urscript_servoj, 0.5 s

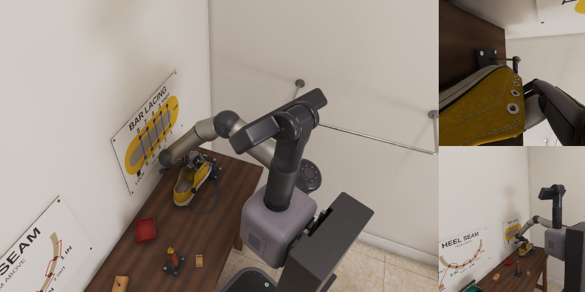R joints 115 -8 25 77 119 86 -78, 475 -109 85, -51 -31 -80, 51 -86 1, 0, tips 15 33 91, 16 43 93, 6 38 53, -9 36 47. Torso joints 747. Base. Camera -161 426 1098, 48 -49 -73, -71 -71 0
servoj([1.9997, -0.1473, 0.4397, 1.3393, 2.0842, 1.4989, -1.3568])
rq_move(255)
set_thumb([0.015, 0.033, 0.091])
set_index([0.016, 0.043, 0.093])
set_middle([0.006, 0.038, 0.053])
set_ring([-0.009, 0.036, 0.047])
set_torso([0.747])
set_base([0.000, 0.000, 0.0000])

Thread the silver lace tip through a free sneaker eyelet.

servoj([2.1018, -0.0720, 0.4648, 1.4815, 2.0673, 1.3305, -1.1766])
set_thumb([0.020, 0.057, 0.072])
set_index([0.022, 0.021, 0.071])
set_middle([0.006, 0.038, 0.052])
set_base([0.000, 0.000, 0.0001])
